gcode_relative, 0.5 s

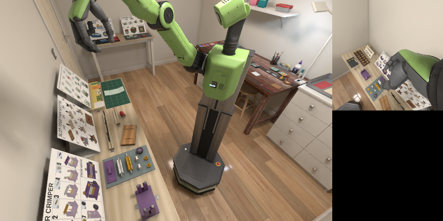R 555 -286 773, -17 25 -95, 96 -19 -22, 39, tips 15 18 124, 24 71 125, 6 75 125, -10 40 66. Base. Camera 867 105 940, -63 -36 -69, -49 87 0

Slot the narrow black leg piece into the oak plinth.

G91 G1 X-9.1 Y-99.1 Z-61.2 A8.3 B5.7 C-10.2 S20.3
M100 (thumb) 0.0 7.3 -0.4
M100 (index) 0.0 -2.0 0.1
M100 (middle) -0.2 -6.2 0.1
